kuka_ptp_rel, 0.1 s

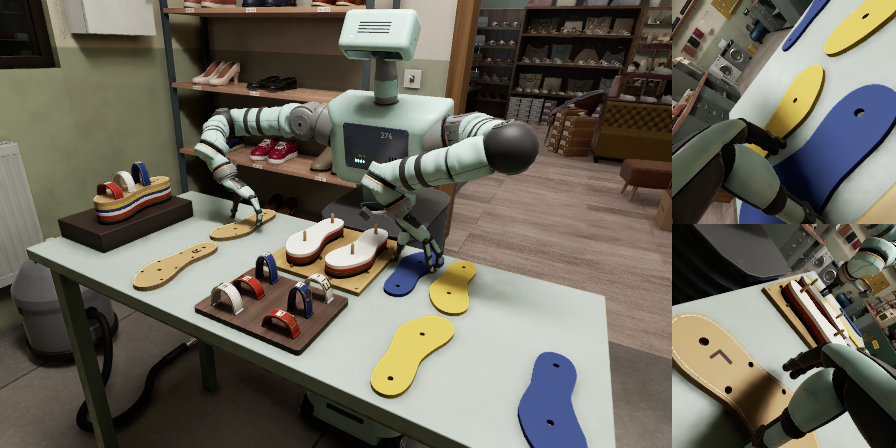R joints 10 85 -5 128 131 -73 -38, 348 -272 29, 4 1 -100, -2 100 1, 80, tips 13 -7 104, 17 86 105, 3 86 105. L joints 103 53 -100 138 136 -128 -121, 327 202 23, -5 1 -100, -3 -100 -1, 79, tips 13 7 104, 18 -83 106, 3 -86 106. Torso joints 173. Base. Camera 1151 446 473, -81 -44 -40, -49 87 3

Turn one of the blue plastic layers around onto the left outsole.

L: PTP_REL {A1 -0.58, A2 -0.19, A3 -0.17, A4 -0.17, A5 -0.66, A6 0.03, A7 0.09}
L: GRIP(78.9)
